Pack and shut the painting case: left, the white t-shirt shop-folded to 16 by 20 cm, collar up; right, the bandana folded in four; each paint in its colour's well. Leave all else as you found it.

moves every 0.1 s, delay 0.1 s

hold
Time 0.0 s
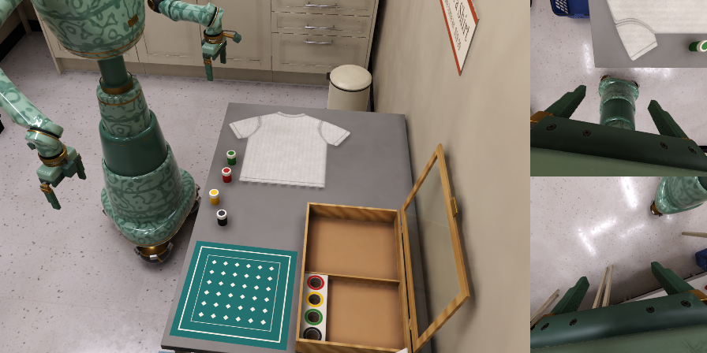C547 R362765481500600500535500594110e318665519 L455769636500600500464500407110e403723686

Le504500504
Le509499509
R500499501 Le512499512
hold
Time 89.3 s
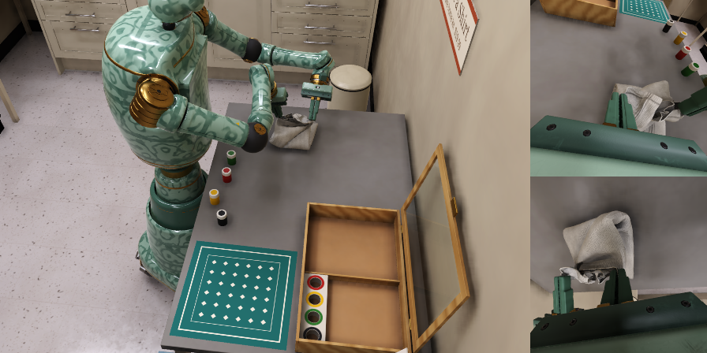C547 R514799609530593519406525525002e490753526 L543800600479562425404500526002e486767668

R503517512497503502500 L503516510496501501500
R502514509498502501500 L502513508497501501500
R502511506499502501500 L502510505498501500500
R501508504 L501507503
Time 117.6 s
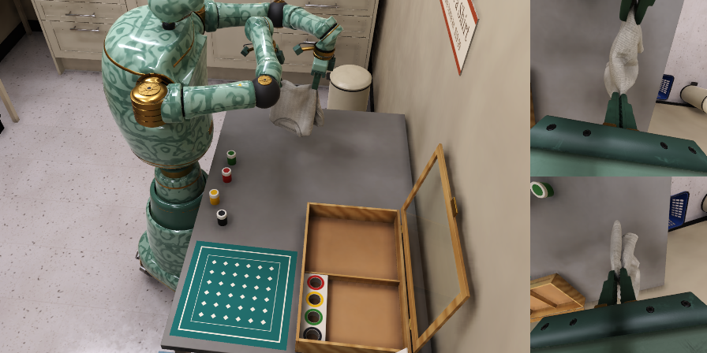C547 R513759601532595494521499598007e499716532 L542759596488599504522499598002e513721655

Re500490498
L500498500
hold
R499500500
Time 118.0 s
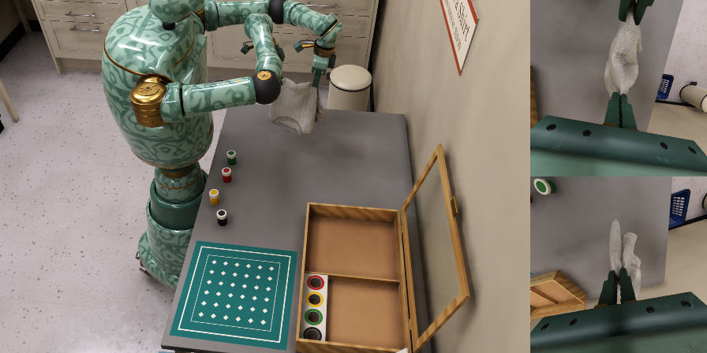C547 R513756600533594493521500598007e499712531 L542757595488599503521499598002e513718654

hold
hold
hold
L499499500500499499500
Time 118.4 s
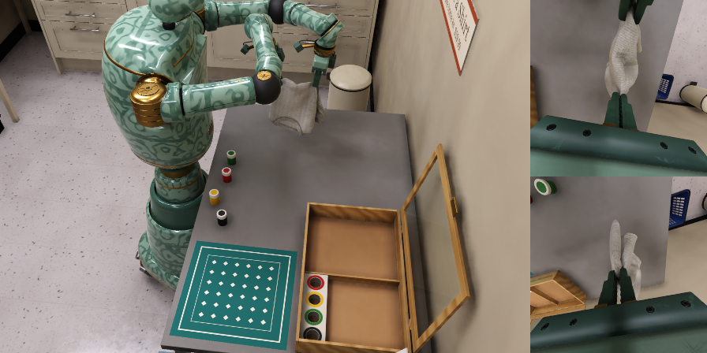C547 R513757600533594493521500598007e499712531 L543757595488599503521499598002e513718654

hold
L499500500500500500500
hold
hold
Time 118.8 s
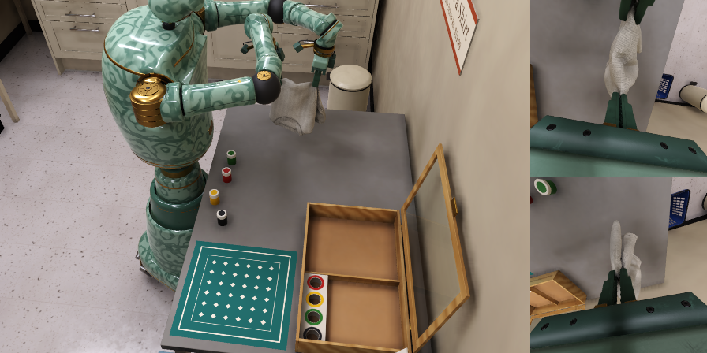C547 R513757600533594493521500598007e499712531 L542757595488599503521499598002e513718655

hold
hold
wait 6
R499499502501500500500 L499499501501500500500
R499500504502500500500 L499499503
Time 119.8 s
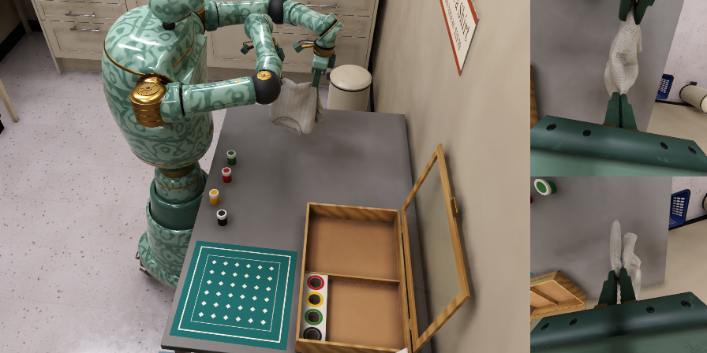C547 R513757600533594494521499598007e499712531 L542757595488599504521499598002e513719655

R499500507502500500500 L499499506502501500500
R498499509503501500500 L499500508503501500500
R498499511504501500500 L498500510504500501500
R498500512505501501500 L498500511505500501500
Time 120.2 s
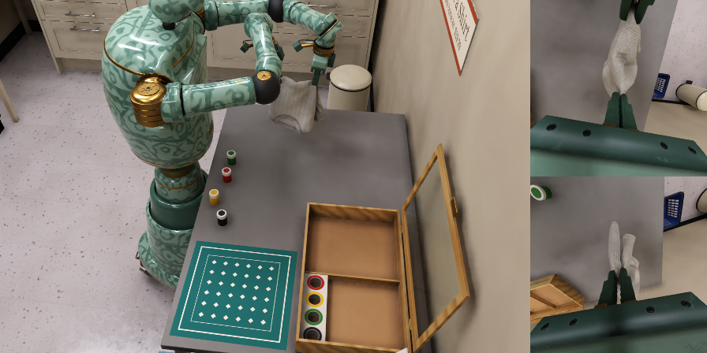C547 R512757604533595497522496597007e499713532 L542757598488599507522496597002e513717655

R498501514506501501500 L498500513506501501500
R498502517506501501500e498512508 L498501515506501501500e499487506
R497502519506501501500e498513509 L497502516506501501500e497487507
R497502519507501501500e497512509 L498501517507501501500e498487506
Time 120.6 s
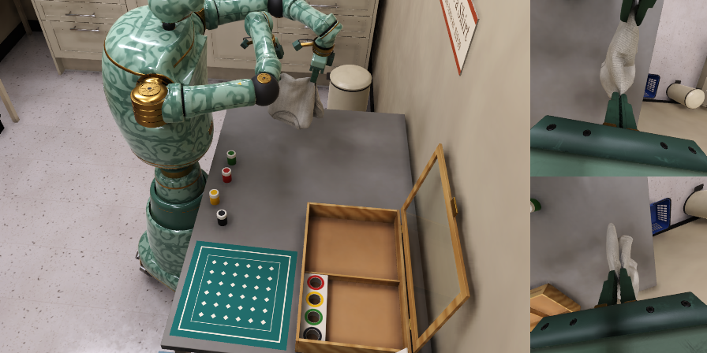C547 R511757610531595504524488596007e498717535 L541758604487598516523488597002e512714657

R498501519507501501500e497511508 L498501518507502500500e498487505
R498502519507501501500 L497502517507502500500e498490505
R498503521508501500500 L497503519507501500500e497491507
R498503523508501500500 L498503521507501500500e497488506
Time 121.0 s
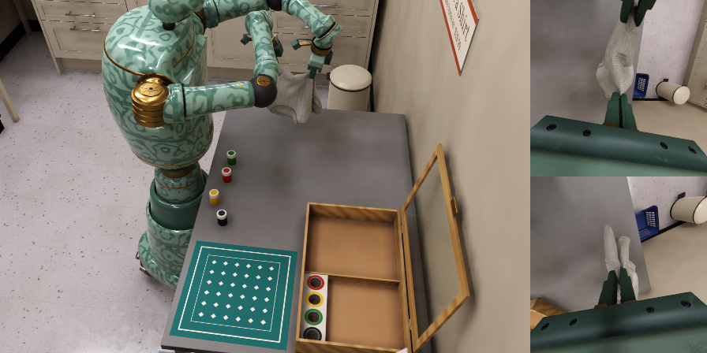C547 R511758619529595514526479594007e497722539 L541759612487596526525478594002e511709660

R498504523507501500500 L498504521507501500500
R498505522507501500500 L498505519507502500500
R498506516507501500500 L498507513507502500500
R498508509507501500500 L498508507506501500500
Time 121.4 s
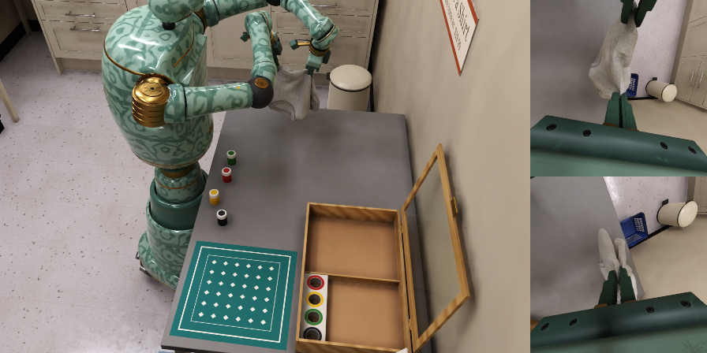C547 R510760628529593523527469591007e494726544 L540761621487592536527468591002e510706663

R498513500505501500500 L498513498504500499500
R498518493 L498518493503500499500
R497518489501500500500 L498518489
R498516487 L498514487
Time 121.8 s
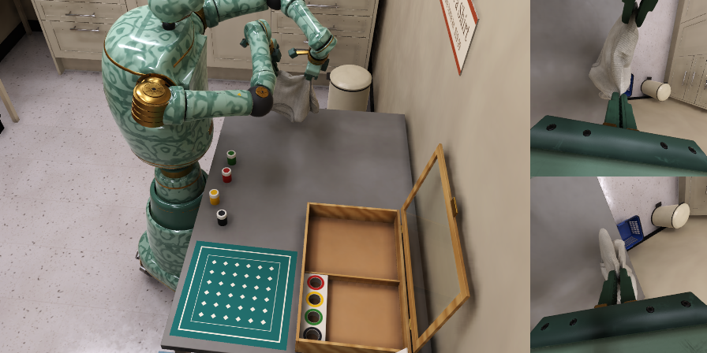C547 R510767628529591528528464589007e494732542 L539768620488590542527463589002e511709661

R497513485501500500500 L497512484
R496511483 L497511482
R497512481 L498511482
R498512482 L498511483
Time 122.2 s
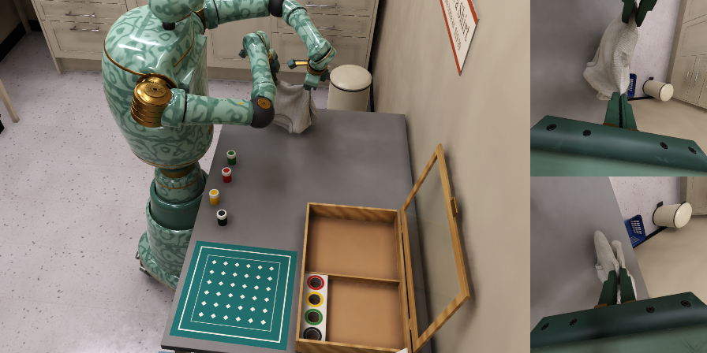C547 R509773621529591529528462588007e495737534 L538773613488590542528463589002e513712655

R497512483499500500500 L498512484
R497513484 L497513484499500500500
R497513486 L498512485
R497512487499500500500 L498512486
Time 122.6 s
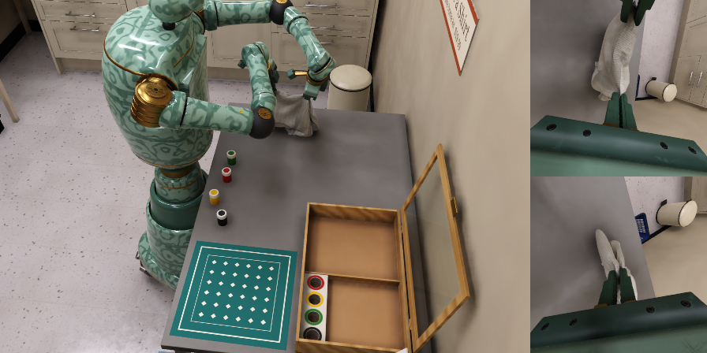C547 R508778614529591529528463589007e495741527 L538779606488590541527463589002e514716649

R498511487 L498511489499500500500
R498510489499500501500e497510490 L498510490
R498508491 L499508492
R499507493 L499506493
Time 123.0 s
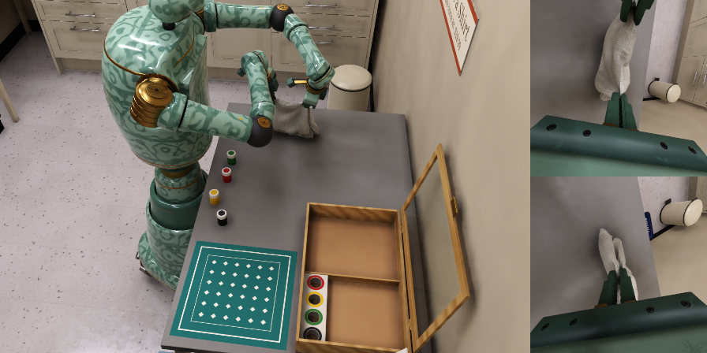C547 R507783609529592528528464589007e494745522 L537784601488591540528464589002e515720644

R499506495 L499505495
R499503497 L499504496
R499501498
hold
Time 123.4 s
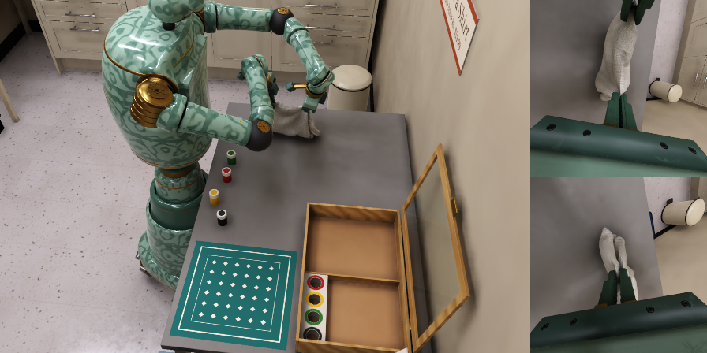C547 R507785607529592528528464589007e493747519 L537786599488591540528464589002e515722642

hold
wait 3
R499502497 L499502497
R499506493499500500500 L498506493499500500500
R498512488 L498511488
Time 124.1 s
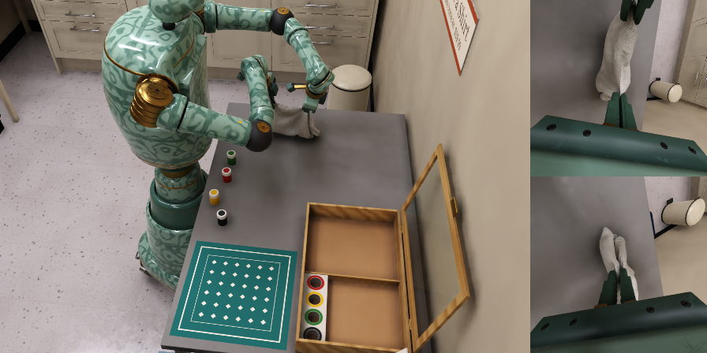C547 R507786606529592527529464589007e493747519 L537786598488591540528464589002e515723641

R497516484499500500500 L498515484499501500500
R497518481498500500500 L497518481498501500500
R497519481498500500500 L496520481
R497521482498500500500 L497521482498500500500
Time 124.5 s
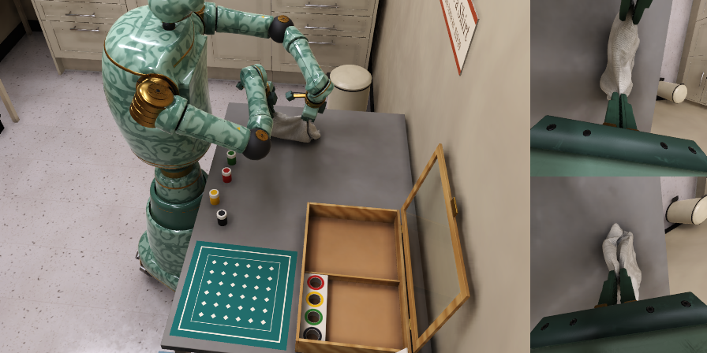C547 R506792600529592525529466590007e491751513 L536793592488592538528466590002e514728636

R497521482498500500500 L498521482498500500500
R497521482497500500500 L498521482497500500500
R497522482497500501500 L497522482497500500500
R497523483497500501500 L497523484497500500500
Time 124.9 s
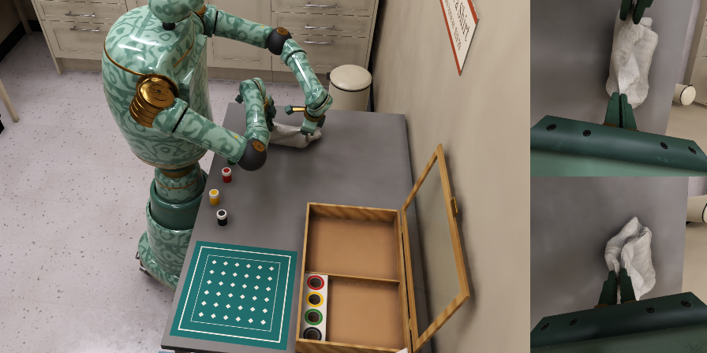C547 R505802592529593522528469591007e488755506 L535802584487593536528469591002e512735628

R497523484497500500500 L498523484497500500500
R497522485497500500500 L498522486497501500500
R498520487497500500500 L498520488496501499500
R499515491497500500500 L499515491497500499500
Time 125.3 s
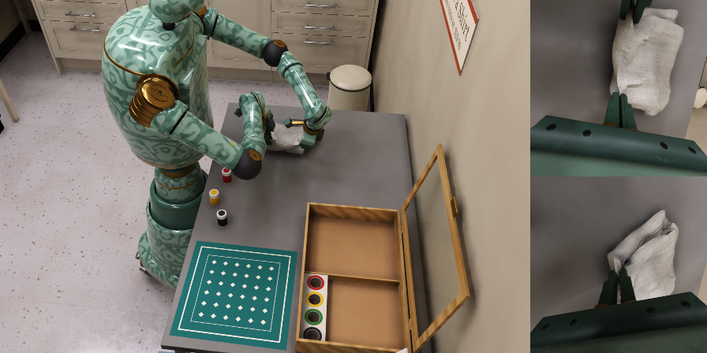C547 R504812585528594518529474592007e485759501 L534812577486594532529473592002e508742621

R499510495498500500507 L499510494498500500512
R500505497 L499505497
hold
hold
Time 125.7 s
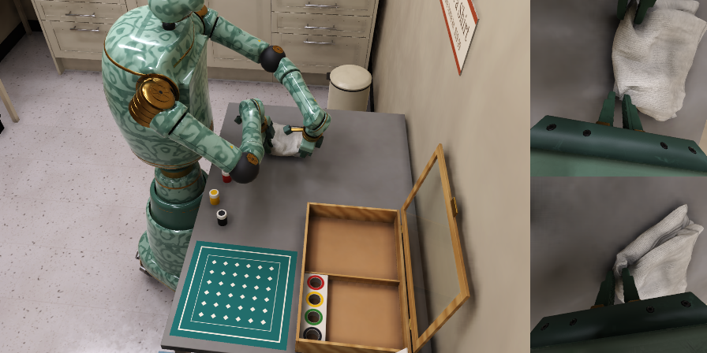C547 R504817582528595516529476593014e483761500 L534817574486595529529476593014e507745619

R499499501
hold
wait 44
R500500500500500500512 L500500500500500500512
R500499499 L499499499
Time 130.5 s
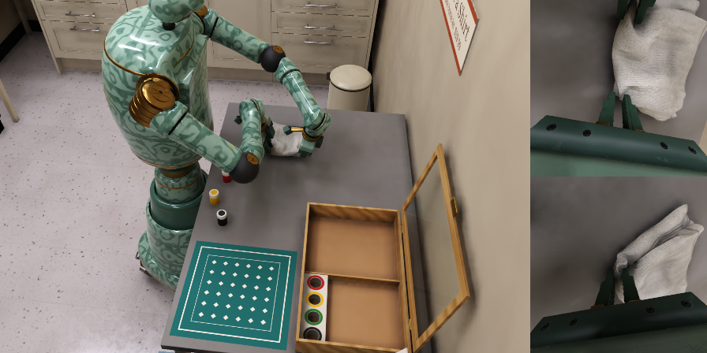C547 R504817582528595516529476593014e483761500 L534817574486595529529476593014e507745619

R499497498500500500506 L499497498500500500507
R497493498 L501493498
R496488499 L502487497
R494480499 L504480495
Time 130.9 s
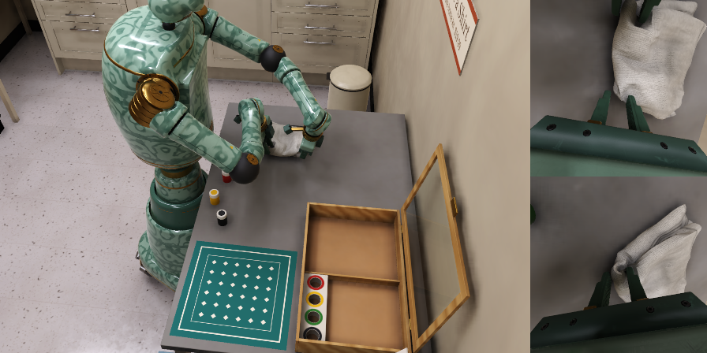C547 R503815581528595516529476593028e483760500 L534815573486595529529476593028e507745618

R490474498 L505474493
R488469502 L508468497
R489466509 L510466504
R491470519 L511470515
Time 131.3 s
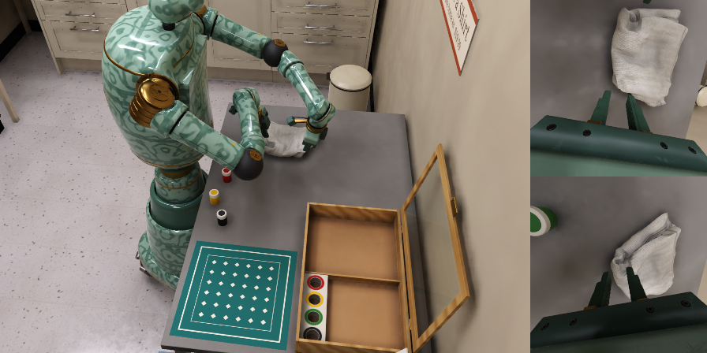C547 R499803581528595516529476593028e486756499 L537803571487595529529476593028e509739618

R493479523 L509479520
R496490516 L505489514
L501496505
R500499500
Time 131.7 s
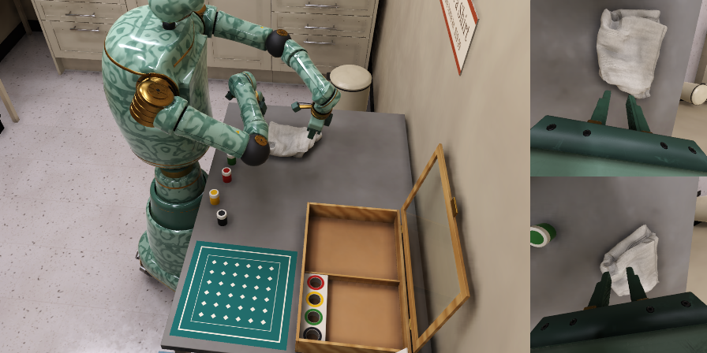C547 R497796589528595516529476593028e491751508 L540796578486595528529476593028e512733624

hold
hold
R499500500
L500500500
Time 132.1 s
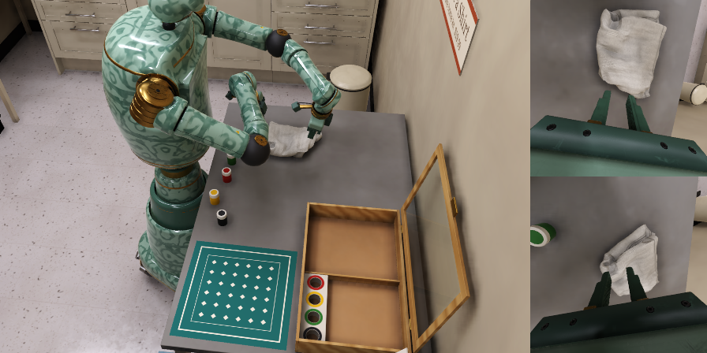C547 R497795589528595516529476593028e491751508 L540796578486595529529476593028e512733624

hold
hold
R500500501499498500500 L500500502499498500500
R500500502499497500500 L501500504498496500500
